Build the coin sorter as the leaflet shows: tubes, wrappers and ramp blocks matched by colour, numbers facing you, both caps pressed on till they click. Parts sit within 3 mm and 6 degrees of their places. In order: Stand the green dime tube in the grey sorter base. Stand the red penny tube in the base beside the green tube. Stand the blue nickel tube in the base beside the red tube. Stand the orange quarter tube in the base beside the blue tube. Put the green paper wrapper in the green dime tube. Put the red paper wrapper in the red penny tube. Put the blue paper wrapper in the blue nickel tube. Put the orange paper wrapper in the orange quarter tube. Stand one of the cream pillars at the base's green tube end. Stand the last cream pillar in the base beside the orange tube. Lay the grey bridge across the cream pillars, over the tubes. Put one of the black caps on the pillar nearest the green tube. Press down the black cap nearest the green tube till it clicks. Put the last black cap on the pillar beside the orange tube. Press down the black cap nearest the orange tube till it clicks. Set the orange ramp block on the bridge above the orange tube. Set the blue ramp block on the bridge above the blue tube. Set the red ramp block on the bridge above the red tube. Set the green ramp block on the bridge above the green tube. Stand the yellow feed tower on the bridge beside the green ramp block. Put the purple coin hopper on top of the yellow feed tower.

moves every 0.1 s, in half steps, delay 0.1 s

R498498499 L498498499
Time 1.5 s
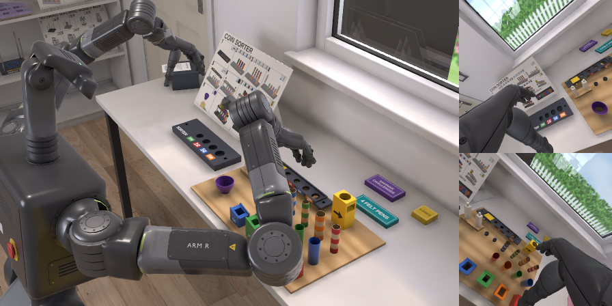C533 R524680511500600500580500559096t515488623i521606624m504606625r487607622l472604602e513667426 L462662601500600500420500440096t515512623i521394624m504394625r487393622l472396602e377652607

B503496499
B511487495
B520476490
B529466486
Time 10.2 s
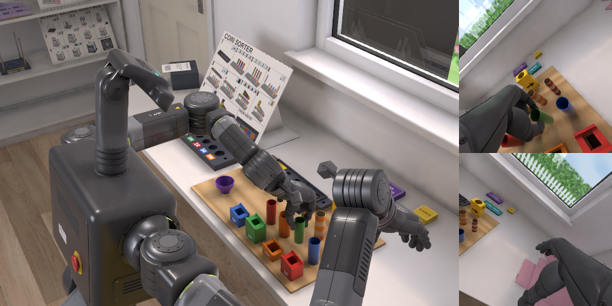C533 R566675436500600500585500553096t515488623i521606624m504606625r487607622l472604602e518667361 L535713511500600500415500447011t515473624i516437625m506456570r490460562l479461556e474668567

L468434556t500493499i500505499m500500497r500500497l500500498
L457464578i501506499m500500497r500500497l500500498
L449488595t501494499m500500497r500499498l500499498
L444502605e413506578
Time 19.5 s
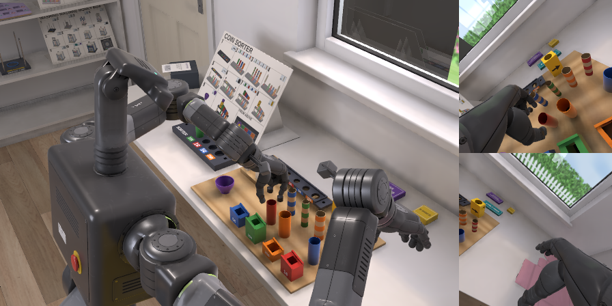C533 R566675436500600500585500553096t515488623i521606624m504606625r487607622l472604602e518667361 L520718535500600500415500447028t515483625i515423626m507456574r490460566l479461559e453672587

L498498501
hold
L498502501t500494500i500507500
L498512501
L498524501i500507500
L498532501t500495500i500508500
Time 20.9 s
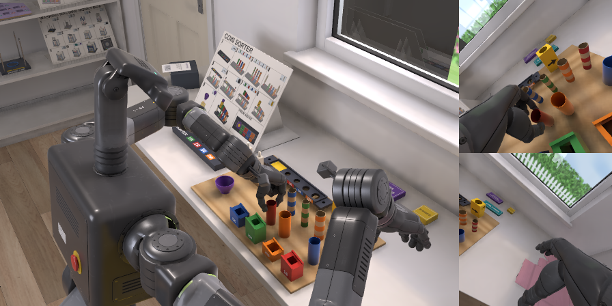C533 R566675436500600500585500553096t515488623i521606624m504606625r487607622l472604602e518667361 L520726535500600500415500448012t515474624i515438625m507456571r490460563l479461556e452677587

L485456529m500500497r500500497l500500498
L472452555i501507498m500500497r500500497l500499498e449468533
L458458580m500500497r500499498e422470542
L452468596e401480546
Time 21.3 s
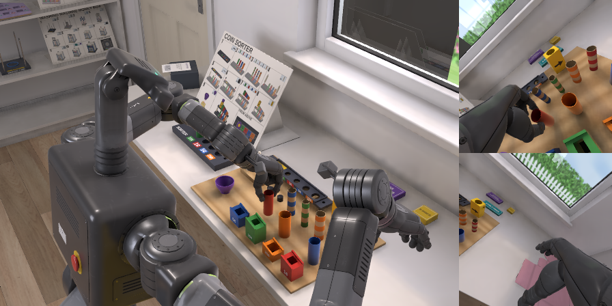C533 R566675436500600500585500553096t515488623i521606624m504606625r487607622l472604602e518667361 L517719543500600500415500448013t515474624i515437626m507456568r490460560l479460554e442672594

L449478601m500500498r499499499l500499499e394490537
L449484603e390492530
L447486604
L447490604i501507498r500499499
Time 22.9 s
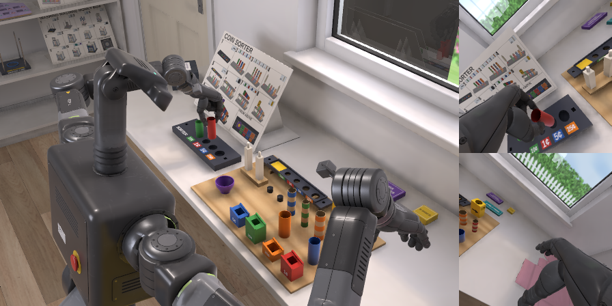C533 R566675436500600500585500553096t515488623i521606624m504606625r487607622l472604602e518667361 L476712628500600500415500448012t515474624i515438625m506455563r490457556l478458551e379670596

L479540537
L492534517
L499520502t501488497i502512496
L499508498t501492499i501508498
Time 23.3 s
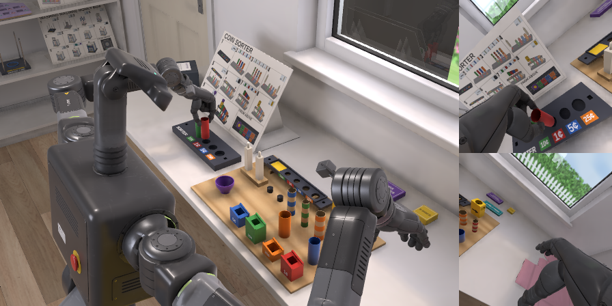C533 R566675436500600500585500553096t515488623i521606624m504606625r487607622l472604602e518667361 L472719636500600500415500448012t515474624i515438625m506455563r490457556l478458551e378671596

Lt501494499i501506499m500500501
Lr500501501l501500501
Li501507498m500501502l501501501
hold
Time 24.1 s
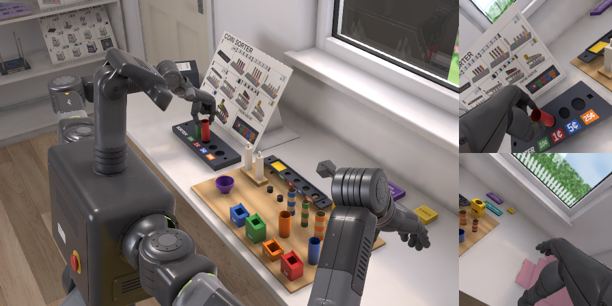C533 R566675436500600500585500553096t515488623i521606624m504606625r487607622l472604602e518667361 L473720635500600500415500448012t515474624i515437626m506456565r490458557l478459552e378671596

hold
hold
hold
L499504502
L499510504
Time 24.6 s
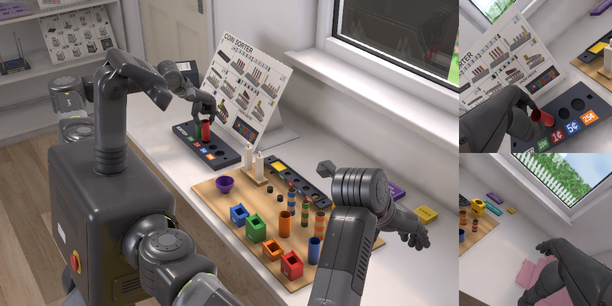C533 R566675436500600500585500553096t515488623i521606624m504606625r487607622l472604602e518667361 L473720635500600500415500448012t515474624i515437626m506456565r490458557l478459552e378671596

L499512504499500498500
L499512502
L498510501e498494501
L499510498
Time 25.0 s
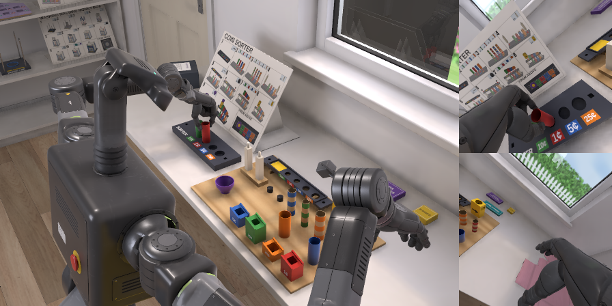C533 R566675436500600500585500553096t515488623i521606624m504606625r487607622l472604602e518667361 L473723636501600499415501448012t515474624i515437626m506456565r490458557l478459552e378671596

hold
hold
hold
L498508501t500495499i501505499r500500501l500500501
L498516501t500498500i500502500r500500501l500500501
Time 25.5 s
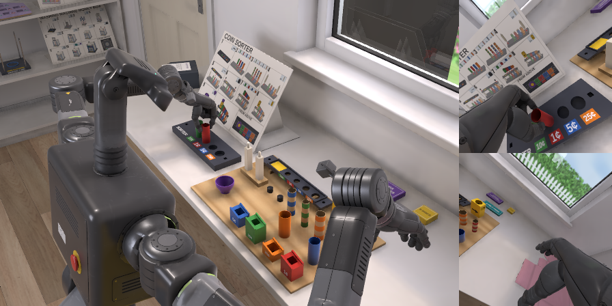C533 R566675436500600500585500553096t515488623i521606624m504606625r487607622l472604602e518667361 L473724636501600500415501448012t515474624i515437626m506456565r490458557l478459552e378671596

Lt500501500i500499500r500500499l500500499
L499502498t500501500i500499500r500500499l500500499
L499500498t500502500i500498500
L499496498t500502500i499498500
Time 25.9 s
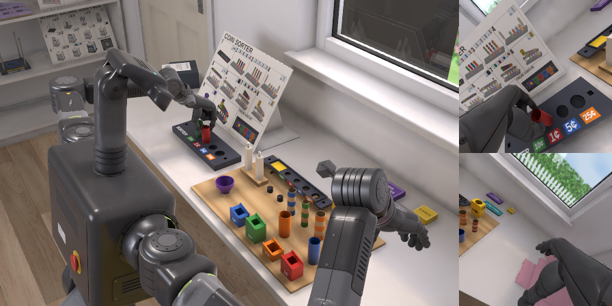C533 R566675436500600500585500553096t515488623i521606624m504606625r487607622l472604602e518667361 L473726636501600500415501448015t515476625i515436626m506456565r490458557l478459552e378671596

L500478500t500505500i499493500m500500501r500500502l501500501
L501454498t500510500i500488500m500500502r500500503l501502503
L506428486t500508500m500503505r500501503l501501505
L516412469t500504500m500501507r500503504
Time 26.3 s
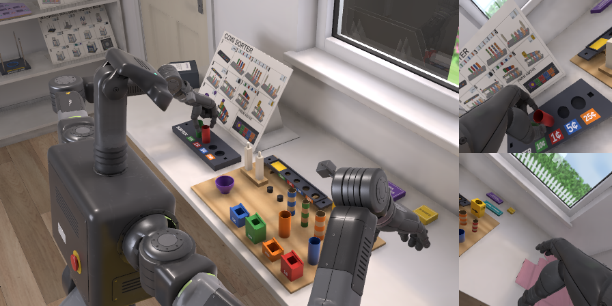C533 R566675436500600500585500553096t515488623i521606624m504606625r487607622l472604602e518667361 L473720636501600500415501448026t515483625i515426626m506456566r490458559l479460554e378670596

L529420440m500500506r500502504l500500502
L542440418i500499499m500499504l500500502
L550466403m500499502r500500502
L553482398r500500502l500500502
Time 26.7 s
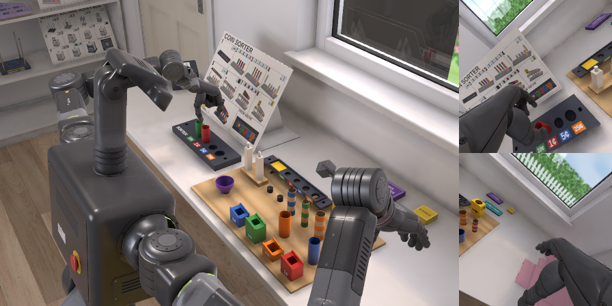C533 R566675436500600500585500553096t515488623i521606624m504606625r487607622l472604602e518667361 L480706622501600500415501448030t515485625i515423625m506457573r490460563l478461557e382669598

L554496394e549492513
L553502396
L554504394r500499501l501500501
L553504396499500502500
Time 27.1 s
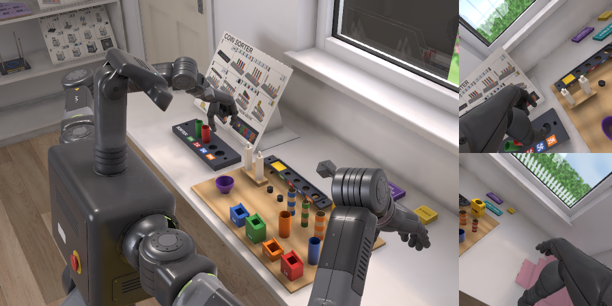C533 R566675436500600500585500553096t515488623i521606624m504606625r487607622l472604602e518667361 L491705601501600500415501448030t515485625i515422625m506456574r490460565l478461559e393668600

L553504396
L554504394e593492506
L554504394500500500500
L553502396
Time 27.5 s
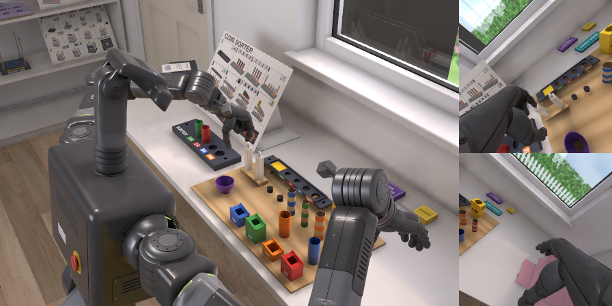C533 R566675436500600500585500553096t515488623i521606624m504606625r487607622l472604602e518667361 L502707579500600500415500448030t515485625i515422625m506456574r490460566l479461560e412667601

L552502395
L551504397e613494473
L552504395e615492465
L551502399e609492458
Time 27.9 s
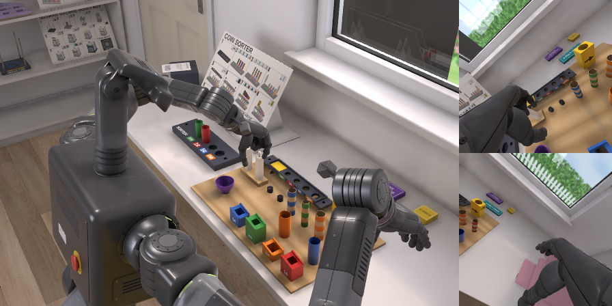C533 R566675436500600500585500553096t515488623i521606624m504606625r487607622l472604602e518667361 L513708557500600500415500448030t515485625i515422625m506456574r490460566l479461560e436666596

L553502396e610496447
L551504397e606498440
L550504395500500500500e601498431
L551504397e595498424
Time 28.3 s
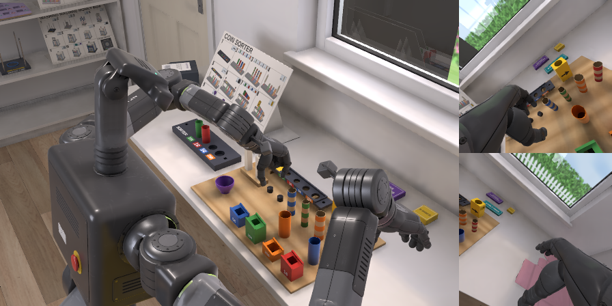C533 R566676436500600500585500553096t515488623i521606624m504606625r487607622l472604602e518667361 L526709532500600500415500448030t515485625i515422625m506456574r490460566l479461560e458666584

L551502397e587498418
L553506396e582500413
L551508399
L548514404
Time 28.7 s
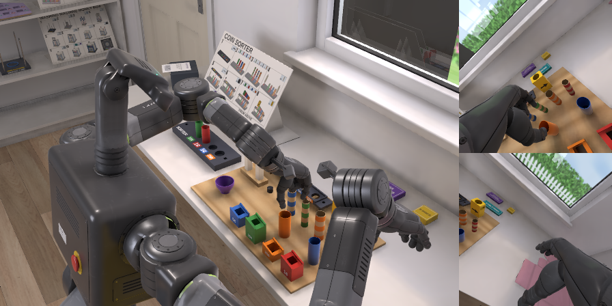C533 R566675436500600500585500553096t515488623i521606624m504606625r487607622l472604602e518667361 L536710513499600500415500447030t515485625i515422625m506456574r490460566l479461560e475665566

L539520417
L530528434
L517528464
L506524484
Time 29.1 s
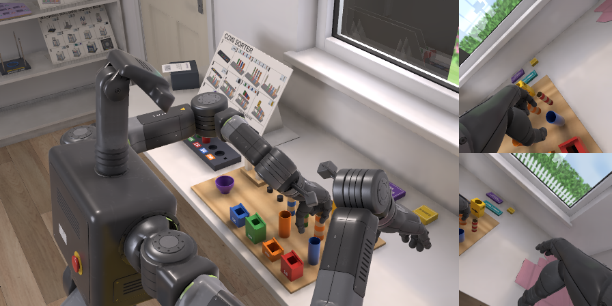C533 R566675436500600500585500553096t515488623i521606624m504606625r487607622l472604602e518667361 L544716497499600500415500448030t515485625i515422625m506456574r490460566l479461560e482669553

L499514498
hold
hold
hold
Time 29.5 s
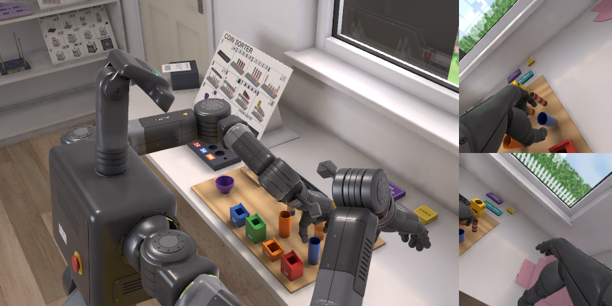C533 R566675436500600500585500553096t515488623i521606624m504606625r487607622l472604602e518667361 L544718496500600500415500448030t515485625i515422625m506456574r490460566l479461560e482670552

hold
hold
L497496503e499492498
L495496504
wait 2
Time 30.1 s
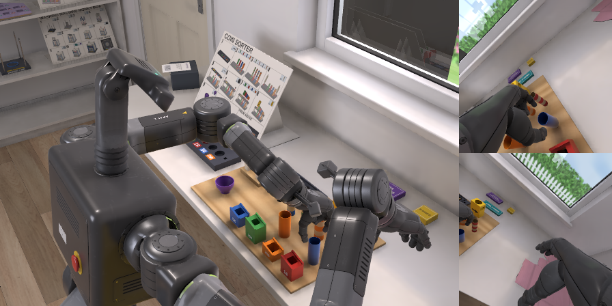C533 R566675436500600500585500553096t515488623i521606624m504606625r487607622l472604602e518667361 L544718497500600500415500448030t515485625i515422625m506456574r490460566l479461560e482669553

hold
L498508501t500497500i500502500
L498518501t500495500i500505500
L498530501t500495500
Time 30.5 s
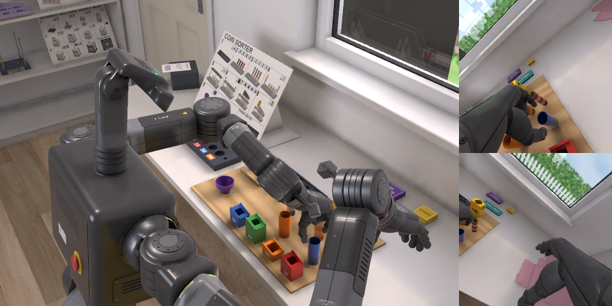C533 R566675436500600500585500553096t515488623i521606624m504606625r487607622l472604602e518667361 L544720497500600500415500448027t515482625i515424625m506456574r490460566l479461560e482670553

L498534501t500495500i500504500
L498530501t500495500i500504500
L498520501t500496500i500504500
L498510501t500495500i500504500
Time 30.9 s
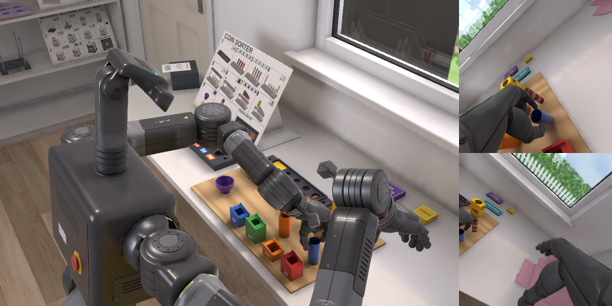C533 R566675436500600500585500553096t515488623i521606624m504606625r487607622l472604602e518667361 L544726497500600500415500448019t515477625i515429625m506456574r490460566l479461560e482674552

Lt500495500i500504500
Lt500495500i500504500
L496494501t500498500i500504500
L496476501t500495498i500504499
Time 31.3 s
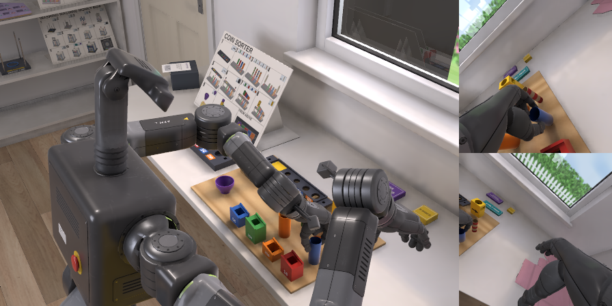C533 R566675436500600500585500553096t515488623i521606624m504606625r487607622l472604602e518667361 L544727497500600500415500448014t515473625i515432626m506456574r490460566l479461560e482674552

L495454505t500490497i501509498m500500497r500500497l500500498
L489428520t501485495i502513496e494458516
L478414539t501486496m500500497r500500497l501500497e484448533
L464422566i502514496m500500497r500500497e468456558
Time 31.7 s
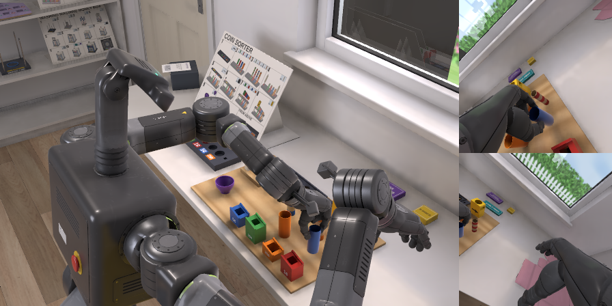C533 R566675436500600500585500553096t515488623i521606624m504606625r487607622l472604602e518667361 L542714501500600500415500448012t515471624i516433625m506456571r490460563l479461557e480667557

L453446585t501487497m500500497l501500498e451472578
L445468602m500500497r500500497l500500498
L444482605m500500497r500500497l500500498
L444494605
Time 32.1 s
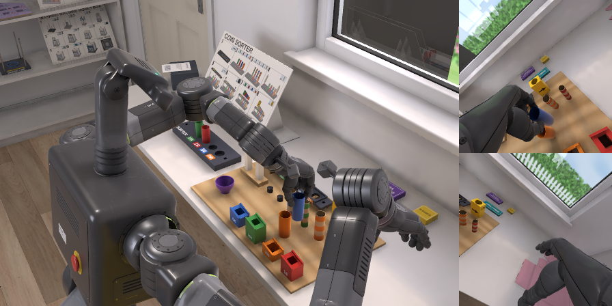C533 R566675436500600500585500553096t515488623i521606624m504606625r487607622l472604602e518667361 L532706520500600500415500448012t515471624i516433625m506456567r491460560l479460555e468664575

L444496605m500500497r500499497l500499498
L444498607t501489497i501511497m500500497l500499498e409502570
L444498605t501493499i501507499r499499498l500499498e400500567
L444498605t500495499i500505499m500499499r499498499l500499499e395504558
